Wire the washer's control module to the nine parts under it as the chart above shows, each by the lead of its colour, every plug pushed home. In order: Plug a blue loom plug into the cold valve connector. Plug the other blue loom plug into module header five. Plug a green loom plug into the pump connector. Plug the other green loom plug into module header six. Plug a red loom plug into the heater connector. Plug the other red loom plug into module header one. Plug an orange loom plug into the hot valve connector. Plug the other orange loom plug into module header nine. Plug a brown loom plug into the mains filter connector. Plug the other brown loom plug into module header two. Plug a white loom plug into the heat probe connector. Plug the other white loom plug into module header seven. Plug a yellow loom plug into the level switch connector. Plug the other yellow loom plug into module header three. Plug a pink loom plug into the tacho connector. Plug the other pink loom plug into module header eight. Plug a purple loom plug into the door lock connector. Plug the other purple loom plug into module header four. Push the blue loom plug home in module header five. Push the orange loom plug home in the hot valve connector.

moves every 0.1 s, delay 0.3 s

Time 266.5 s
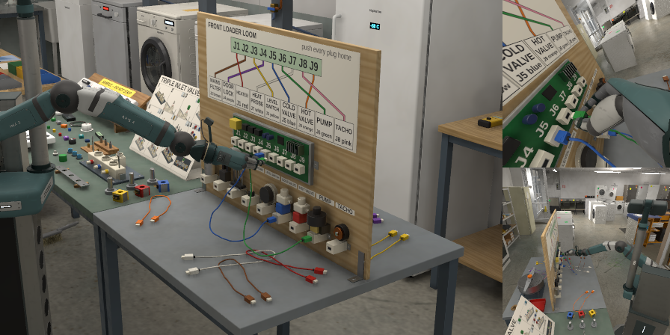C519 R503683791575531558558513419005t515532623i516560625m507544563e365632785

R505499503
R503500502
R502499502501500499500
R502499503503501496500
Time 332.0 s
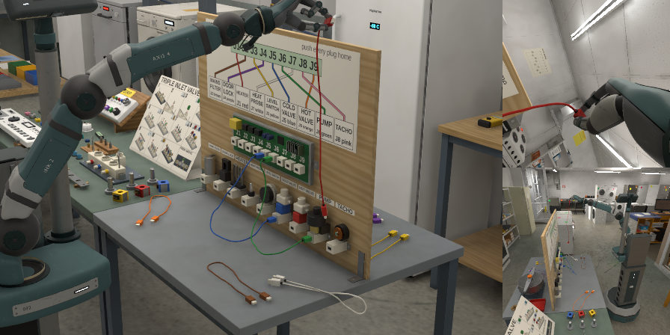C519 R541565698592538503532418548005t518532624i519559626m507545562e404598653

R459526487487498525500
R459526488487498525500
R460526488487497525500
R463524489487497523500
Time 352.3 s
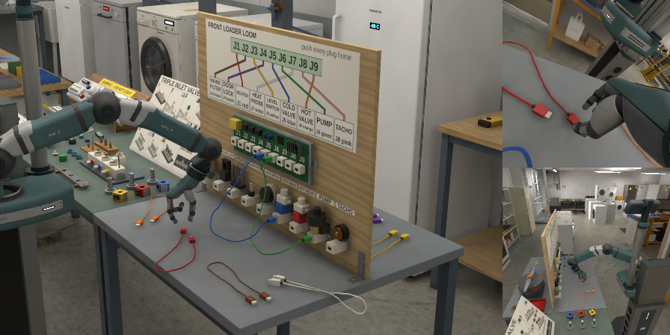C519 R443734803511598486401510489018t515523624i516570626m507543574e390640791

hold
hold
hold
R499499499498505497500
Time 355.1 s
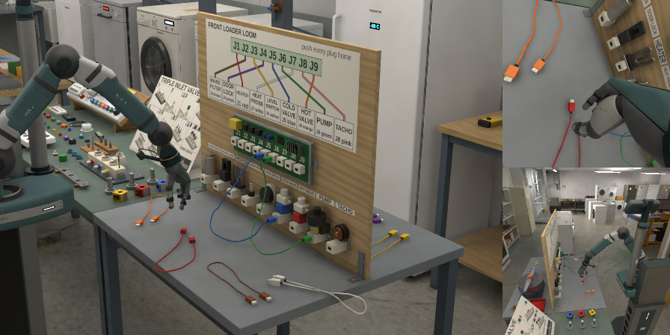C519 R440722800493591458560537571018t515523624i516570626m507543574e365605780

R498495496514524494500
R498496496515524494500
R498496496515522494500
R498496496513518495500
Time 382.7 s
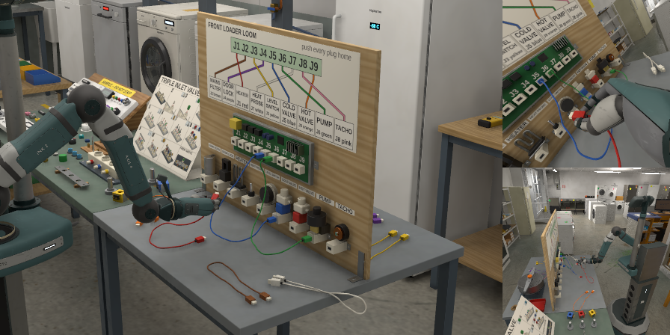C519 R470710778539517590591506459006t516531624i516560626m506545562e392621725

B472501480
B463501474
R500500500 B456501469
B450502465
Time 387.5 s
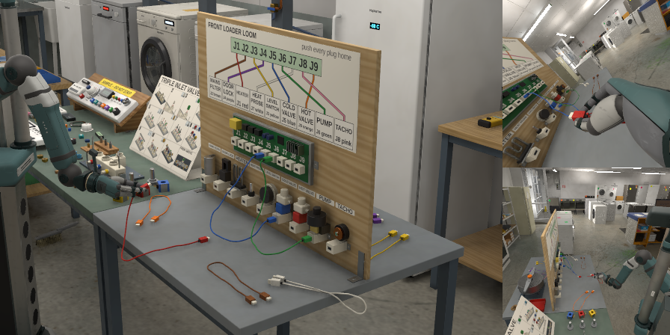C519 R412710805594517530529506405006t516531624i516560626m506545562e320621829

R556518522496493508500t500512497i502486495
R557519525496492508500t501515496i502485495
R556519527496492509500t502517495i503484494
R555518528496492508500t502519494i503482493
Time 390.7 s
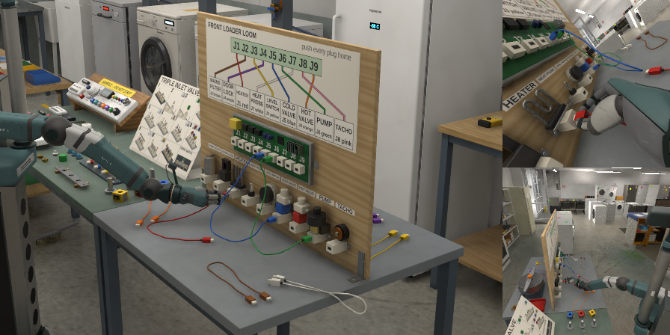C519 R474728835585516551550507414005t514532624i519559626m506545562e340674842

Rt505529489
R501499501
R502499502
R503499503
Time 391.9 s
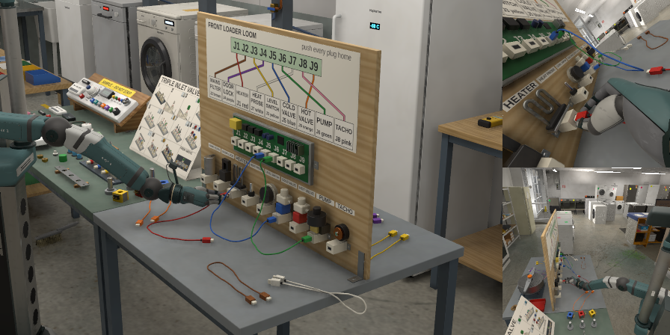C519 R474728836585516551550507414004t512532624i516558626m506545563e340675842

Ri507465481
Rt507534484
hold
R504498503
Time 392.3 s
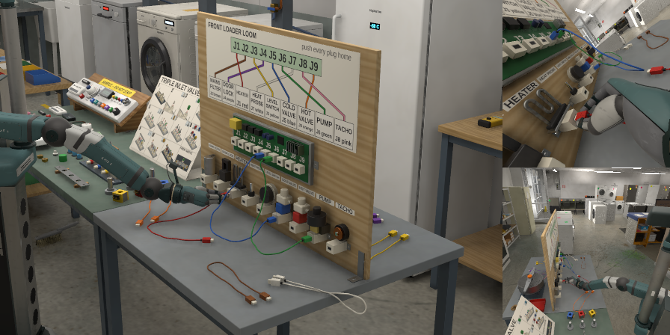C519 R474728836585516551551507414004t512533624i516558626m506545563e340675843

hold
R505499504
R505499504
hold
hold
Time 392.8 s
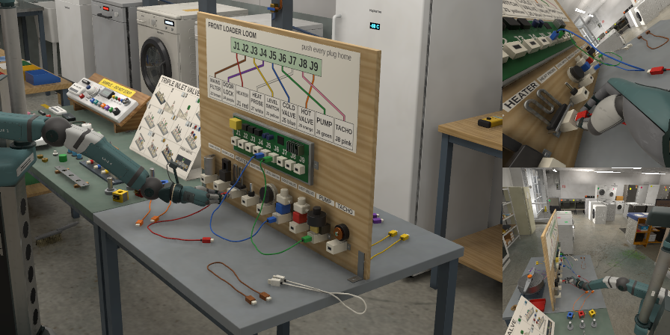C519 R475728836584516551551507414004t512533624i516559626m506545563e340675843

Rt507539481i508461477
Rt508542477i509458473
R505499504t509543477i510457472
Rt509543476
R506499505
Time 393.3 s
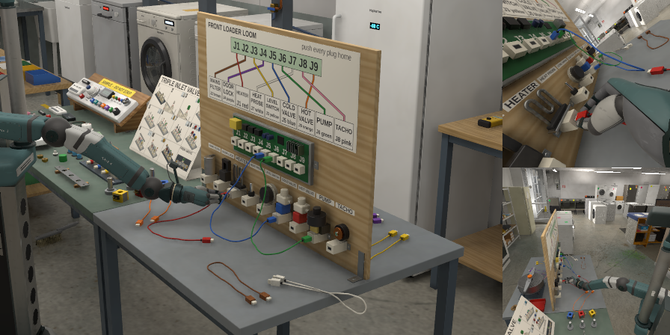C519 R475728836584516551551507414004t512533624i516559626m506545563e340675843

R506499505499499499500
R506499505
R507499506
R508499506
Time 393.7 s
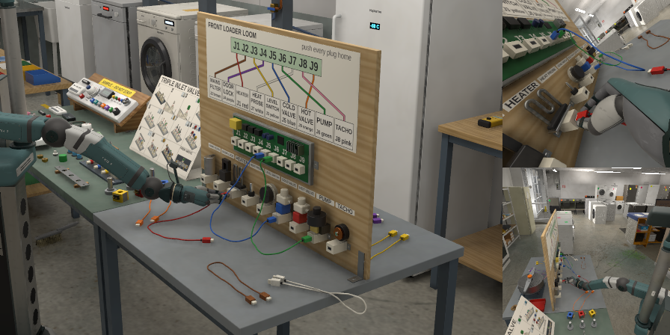C519 R475728836584516551551507414003t512534623i516559626m506545563e340675843

R508499506
R508499507
R506500506
hold
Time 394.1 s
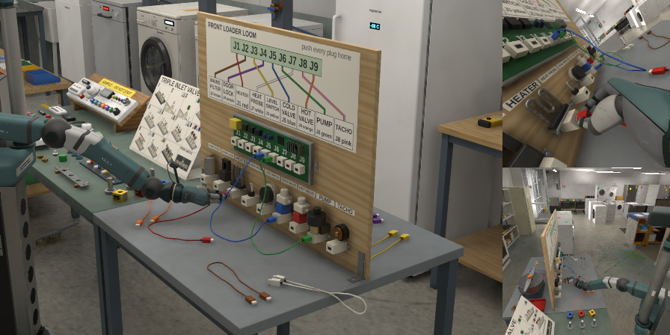C519 R475727836584516551551507414003t511535623i516560626m506546563e340676843

R505500504
Rt509539479i510457474
R504500503t508533484i508463480
R502501502500500500500t506528489i506468485
R501501501t506525491i506471488
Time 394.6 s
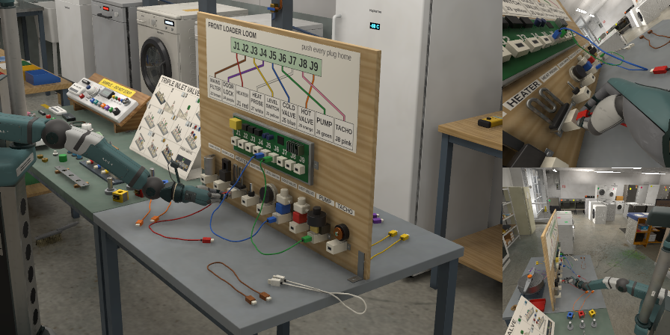C519 R476727837584516551551507414003t512535623i516560626m506546563e340677843

R500502501t505523492i505473489
R500502501t504517494i503480492m500500502
Rt503505498i501495497m500498506
Rt503496500i500505499m500499507
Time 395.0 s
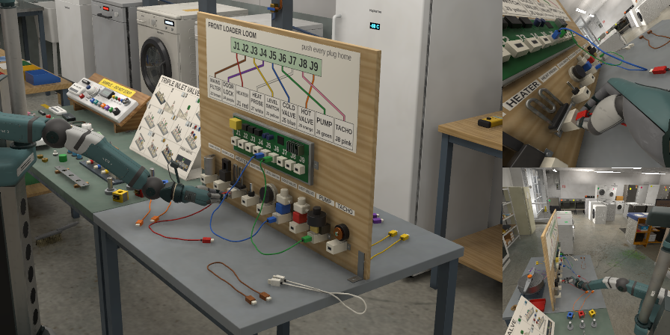C519 R475727837584516551551507414004t512533624i515559626m506545563e340676843

Rt502495500i499506499
Rt502495501i500506500m500500504
Rm500500505
Rt500499500i500501500m500500505
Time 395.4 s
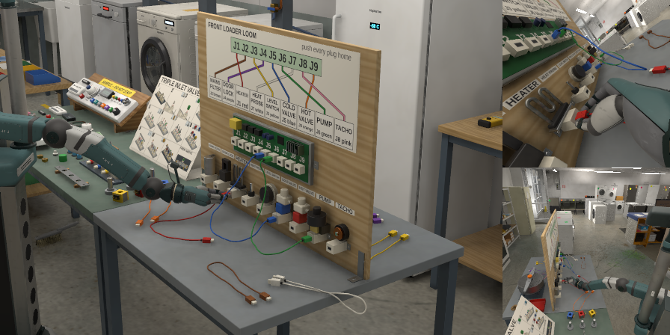C519 R475728837584516551551506414006t514532624i516561625m506544567e340676843

Rm499500506
Rm499500506
Rm499500506
hold
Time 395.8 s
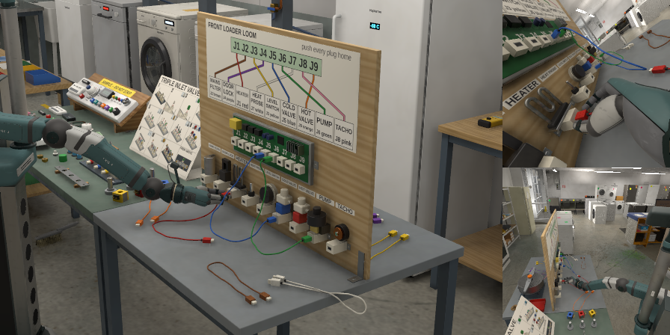C519 R475728837584516551551507414013t515527625i515567625m507544572e340676843

Rm500501503
hold
R499500499
R489498492500501500500
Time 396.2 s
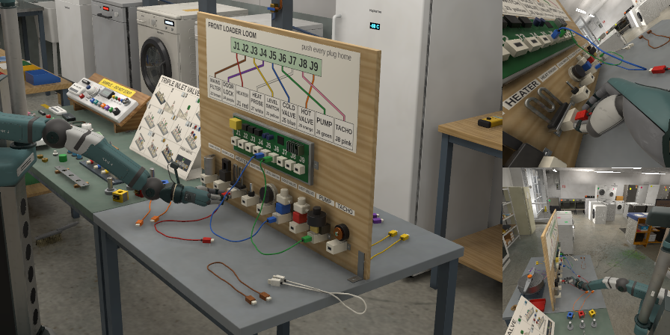C519 R475728837584516551551507414012t515527624i515566625m506543577e340676843

R475496484500503500500t500496500i500504500m500501501
R460494476500504500500m500500499
R449492473499505501500
R443485477498504505500m500499498
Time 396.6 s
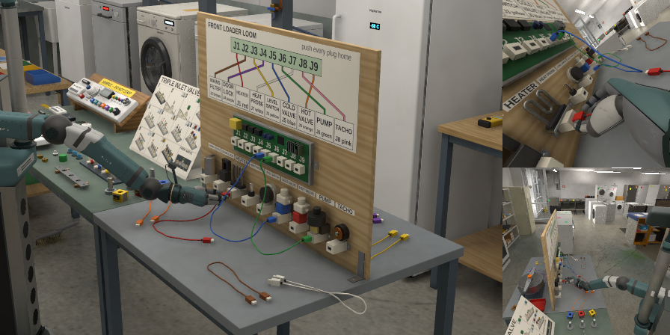C519 R472728834585516550550507414012t515527624i515566625m506543579e340673842

R442477484497503507500m500500498
R441473488496502508500m500500498
R441473491496502509500m500500498
R441472493497502509500
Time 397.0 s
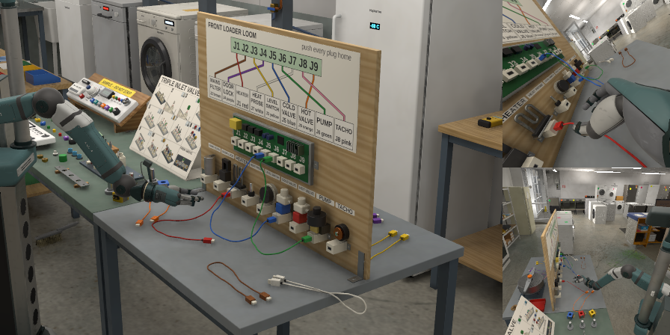C519 R450723824587521545544507411018t515524624i515570625m506543577e337649837

R441472494497501509500m500500499
R440472496497501509500
R440472496497501510500
R441473498497501510500
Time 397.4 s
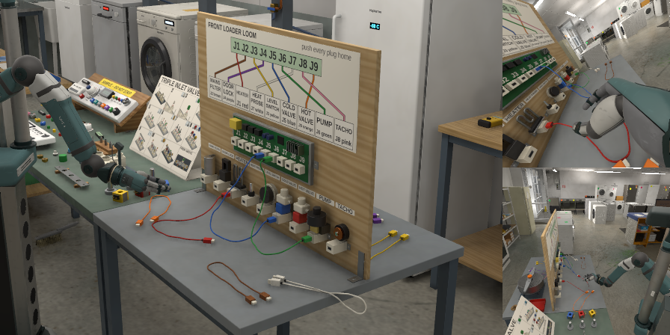C519 R425712820585533541540508409018t515524624i515570625m506543575e324623836

R441473499497501509500
R441472500497501509500
R443474501498501509500
R452479501498501508500
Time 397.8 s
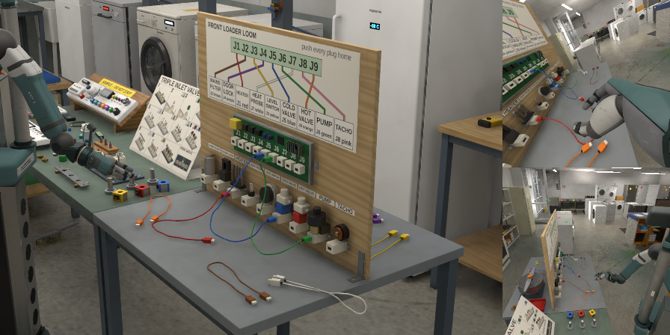C519 R399700819580547537537509408018t515524624i515570625m506543575e304603838

R465484502499500506500
R482492501
R494498500
R499500500500500501500
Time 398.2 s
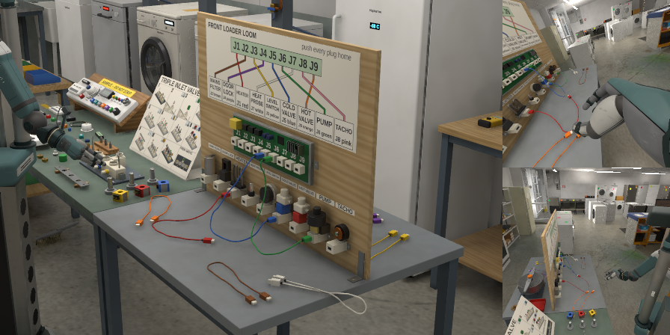C519 R377690819575556534535510407018t515524624i515570625m506543575e279590844

hold
hold
R500500500
hold
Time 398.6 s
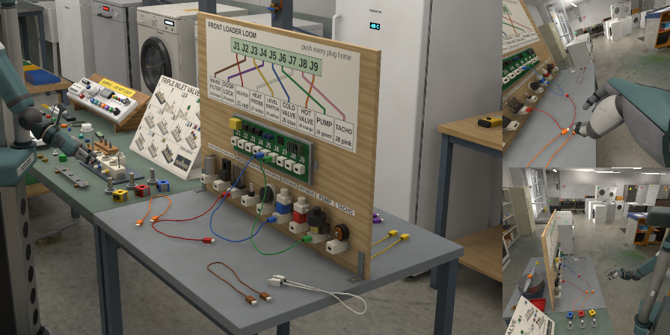C519 R374689819574558534534511407018t515524624i515570625m506543575e273588846

B498500504
B490500513
B480500527
R500500504 B469499541
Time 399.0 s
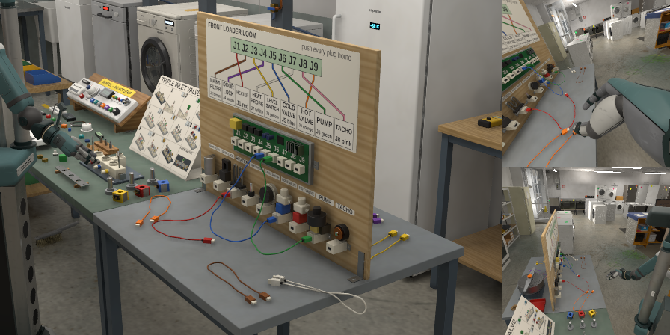C519 R374689819574558534534511407018t515524624i515570625m506543575e273588846

R500500503 B460498553
B453497562
R500499501 B449497568
B445496571
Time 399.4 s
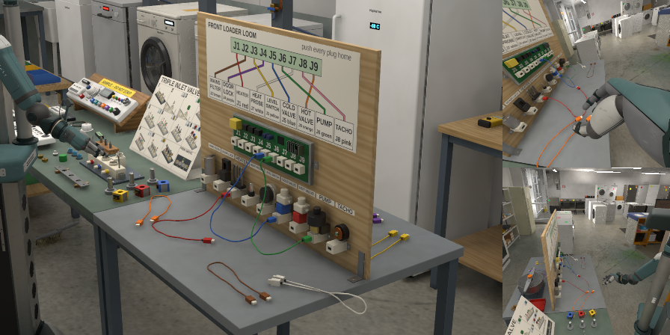C519 R377689836571558540541512410018t515524624i515570625m506543575e274588855

B445496572
B446496571
B449497566
B454497558
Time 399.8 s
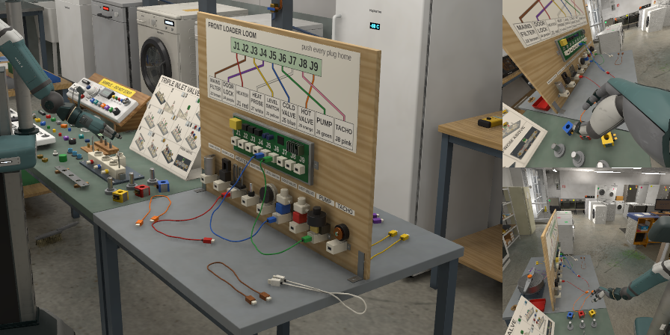C519 R379689890560558555561511422018t515524624i515570625m506543575e275588881

B463498549
R500500498500500500500 B472499537
B481499524
B492499512
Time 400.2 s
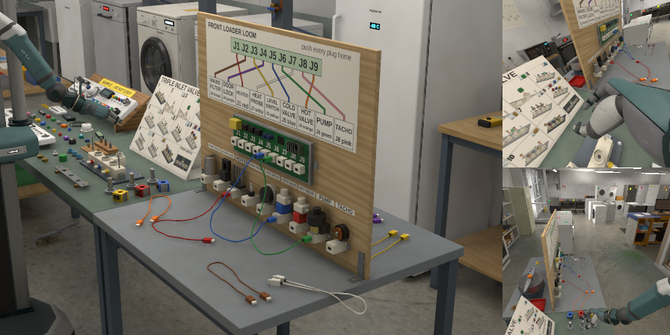C519 R371689935548558566575511435018t515524624i515570625m506543575e270588907

R500500499 B499499508
B501499515
B500499528
B500499540
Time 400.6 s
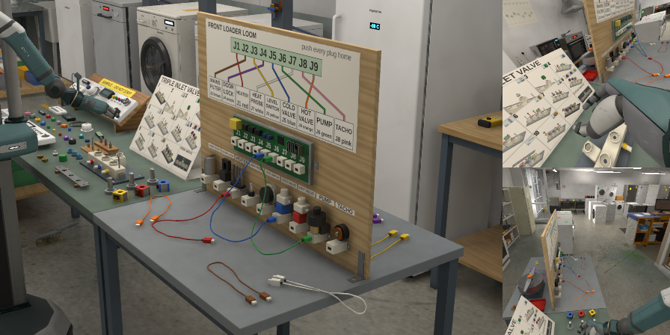C519 R366689948544558568579511440018t515524624i515570625m506543575e267588917

R500500501 B500499549
R500500500 B500499557
B500499565
B500499572
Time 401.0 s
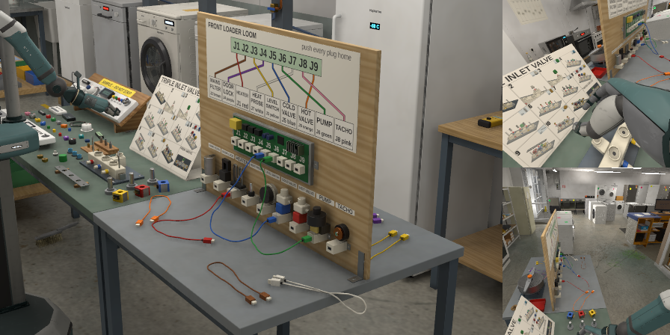C519 R364689959538558572584511447018t515524624i515570625m506543575e267588918

B500499575
R500500500 B501499578
B501499578
B500499577
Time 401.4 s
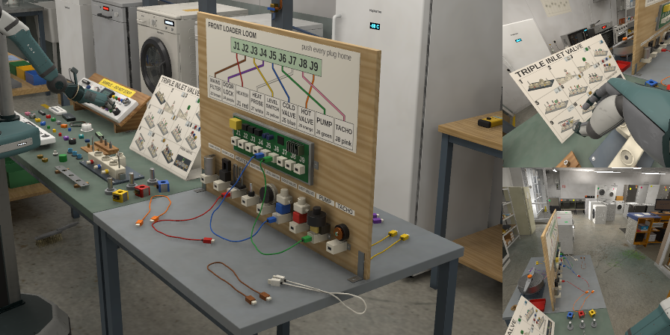C519 R355689983522558578593511465018t515524624i515570625m506543575e268588923

B500499574
B501499569
B501499563
B501499556
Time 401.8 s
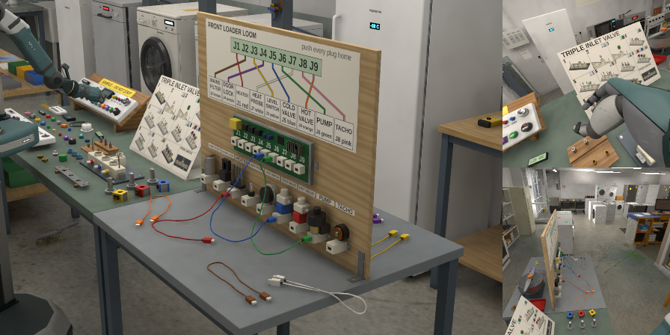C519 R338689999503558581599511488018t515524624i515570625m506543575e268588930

B501499546
B501499536
R501500499 B500499525
B500499513
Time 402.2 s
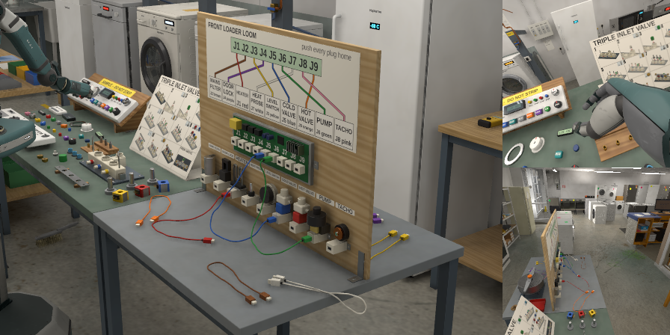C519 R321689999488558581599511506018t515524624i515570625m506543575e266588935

R500500499 B503499506
B510499512
B519500527
R501500501 B528500545
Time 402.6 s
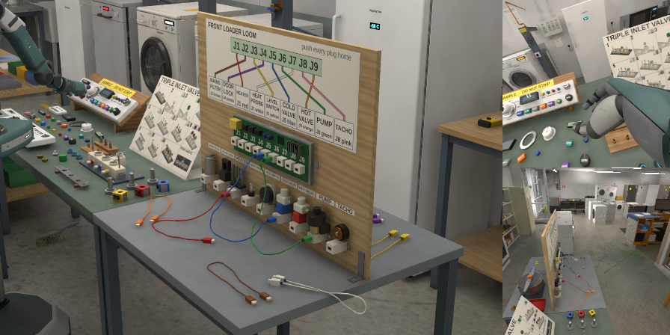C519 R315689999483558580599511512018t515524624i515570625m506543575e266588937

B537502560
R500500500 B544503573
R500500500 B549504579
B553505582
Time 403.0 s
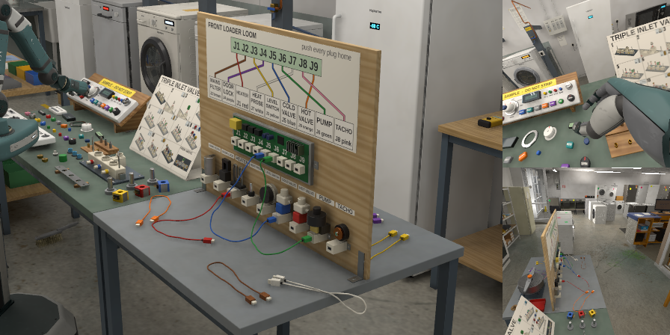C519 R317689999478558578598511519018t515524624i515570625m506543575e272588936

B555505585
B555506582
B553505578
B549505570
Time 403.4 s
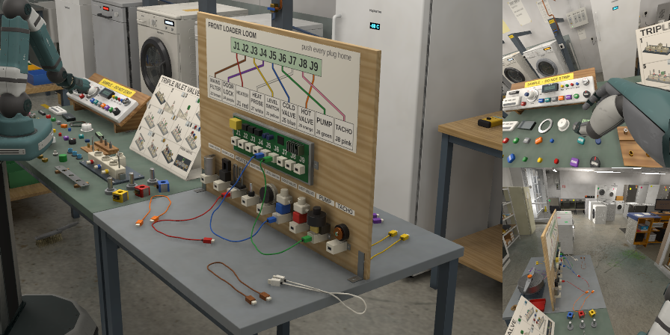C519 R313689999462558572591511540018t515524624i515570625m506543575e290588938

B543505562
B535504550
R499500500 B527503534
B518503520
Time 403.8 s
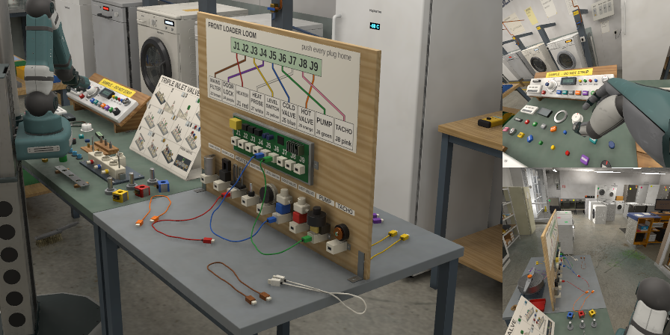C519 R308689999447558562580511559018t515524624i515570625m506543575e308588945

R501500499 B508502508
hold
R499499499
hold
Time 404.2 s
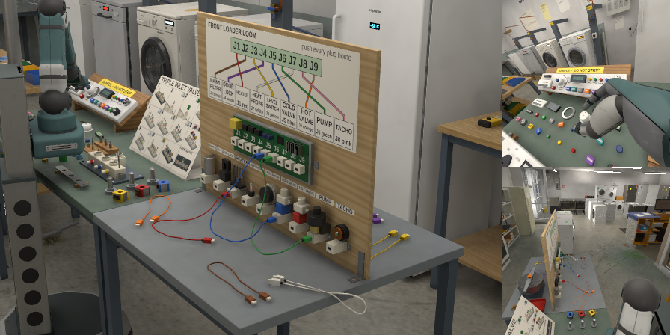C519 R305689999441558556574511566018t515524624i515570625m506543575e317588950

hold
hold
hold
R517502503501504500500 B500500500
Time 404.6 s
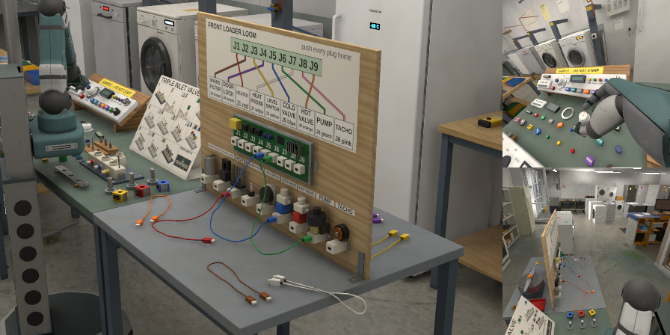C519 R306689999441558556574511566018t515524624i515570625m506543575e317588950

R537506506501509500500
R555509506501513500500
R567509504502516500500
R572510500502517500500
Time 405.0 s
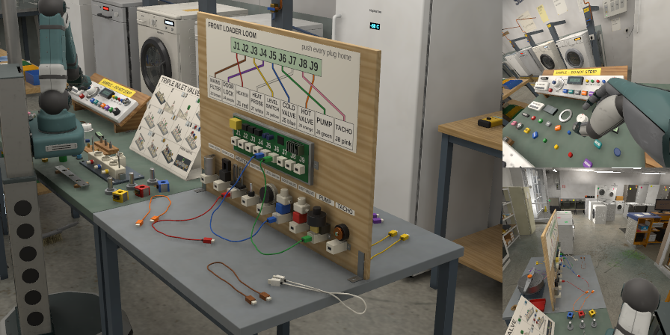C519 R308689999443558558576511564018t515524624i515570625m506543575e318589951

R574510496502517499500
R575509490502517499500
R575509483502517499500
R573507477501517499500
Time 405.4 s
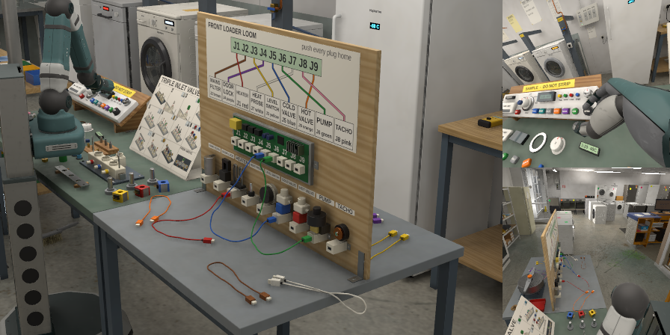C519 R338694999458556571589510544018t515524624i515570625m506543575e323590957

R572506472501517499500
R569505466501518499500
R567504461501518499500
R563503457500517499500
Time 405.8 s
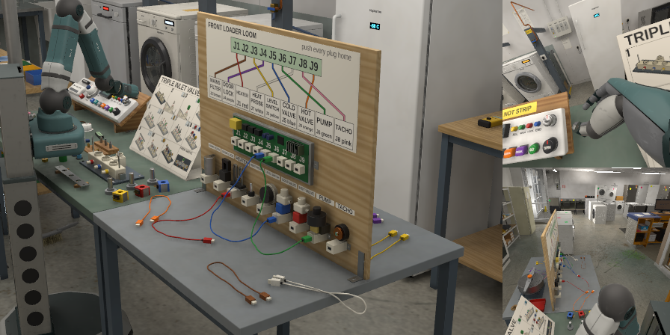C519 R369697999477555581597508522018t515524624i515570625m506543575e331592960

R561503453500517499500
R557504449500518500500
R554504445501518500500
R551503442500518499500
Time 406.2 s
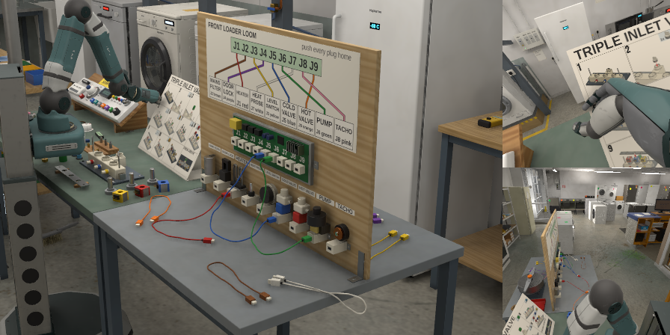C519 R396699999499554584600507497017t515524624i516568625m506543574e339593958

R547503440500517499500
R543504437500517499500i499503501
R539504434500518499500
R535504432500518499500i498504501
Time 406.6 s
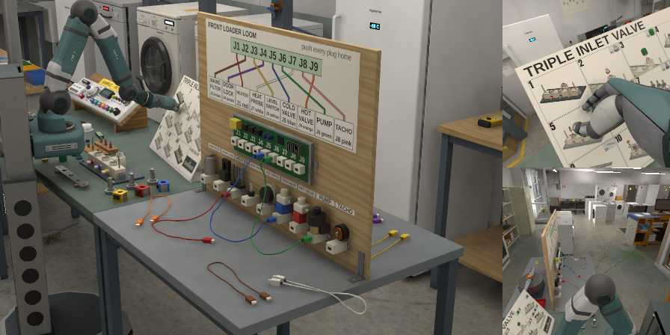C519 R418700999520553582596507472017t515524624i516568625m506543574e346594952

R531504430500518499500i499505500
R526504428500518499500i499504500
R521504426500518500500i499504500
R516503426500517500500i500499500
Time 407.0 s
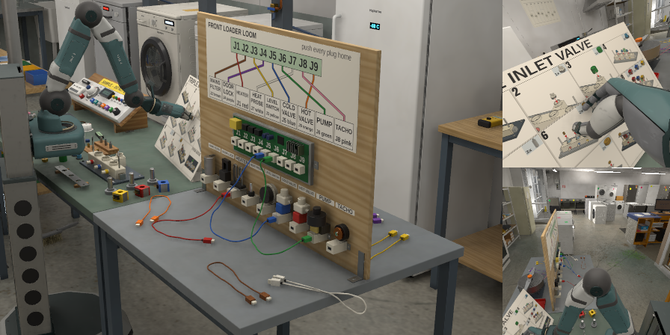C519 R433702982541552575586506449017t515524624i515569625m506543574e352595945

R511503425499517499500
R506504423499518499500
R501504423500518499500
R496504423500518499500i500499500
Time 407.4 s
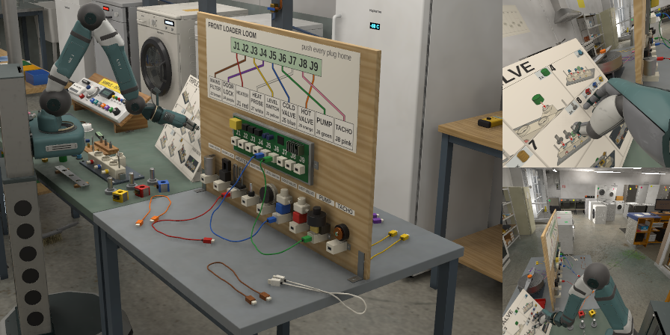C519 R441703955556552564572506431019t515524624i514572625m506543574e356596936

R491505425499518499500
R487506425499518499500
R484508426499518499500
R479508428499518498500
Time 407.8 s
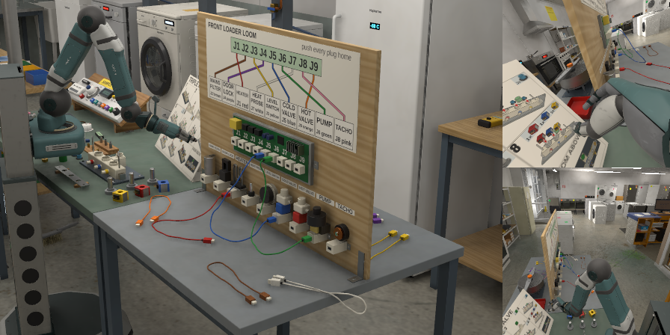C519 R442705919573551545550505414018t515524624i515571625m506543574e358597926

R474509429499518498500
R469509431499518499500
R466509433499518499500
R467509433499517498500
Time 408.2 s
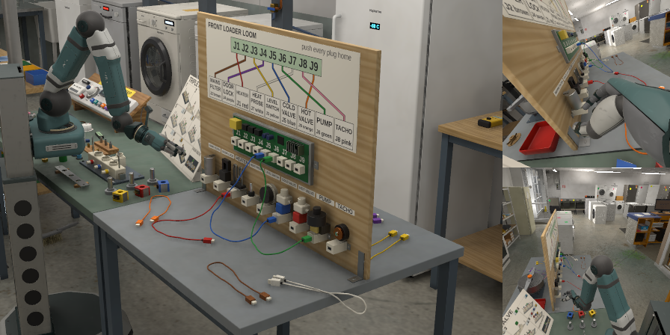C519 R435708892582550528530504405018t515524624i515571625m506543574e359599915

R472510432499517498500
R491510431498513499500
R510510430498510499500
R523510431499507499500
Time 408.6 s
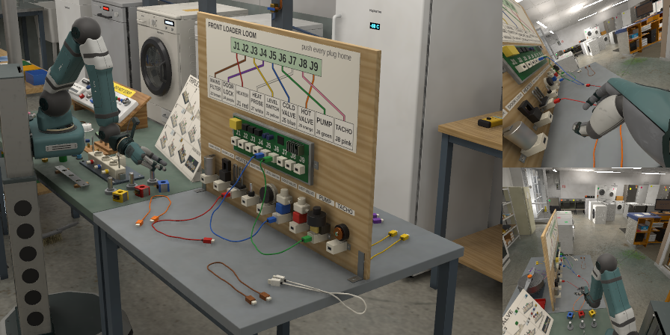C519 R421712860588548503502502400018t515524624i515571625m506543574e358603902

R529509431499506499500
R528508431498505499500
R526510431498505499500
R523515433498505499500
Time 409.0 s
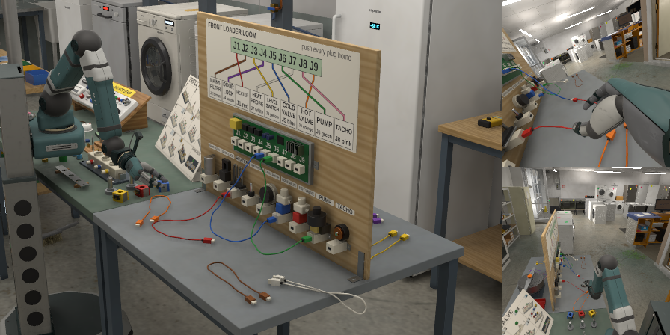C519 R426717831588546491489501401018t515524624i515571625m506543574e360611889

R519522440499504499500
R511531461499503499500
R503535483
R499523495
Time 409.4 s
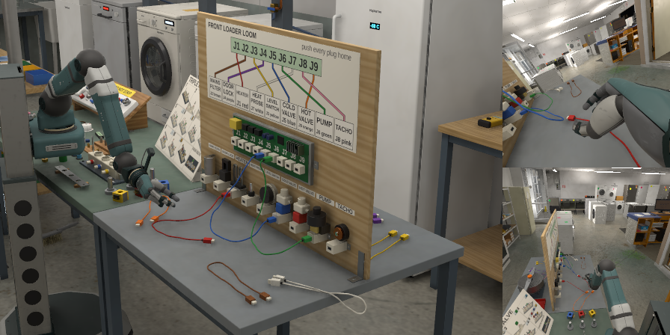C519 R437722802588544484483499402018t515524624i515571625m506543574e364626877

hold
R499500499
hold
R502501499
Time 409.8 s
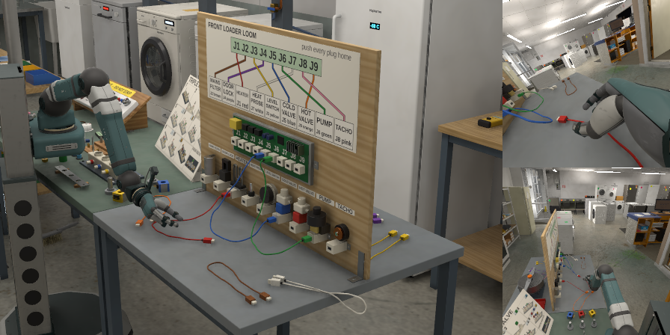C519 R439733795588544482481498402018t515524624i515571625m506543574e367640870

R511504494
R523507489501499499500
R532509484501498499500
R535511482501498499500
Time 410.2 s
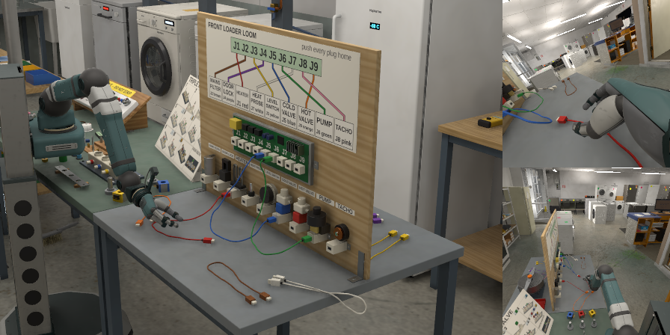C519 R439734795588544482481498402018t515524624i515571625m506543574e367640870

R532514484
R528517488500498499500
R520515493
R511511497500499500500
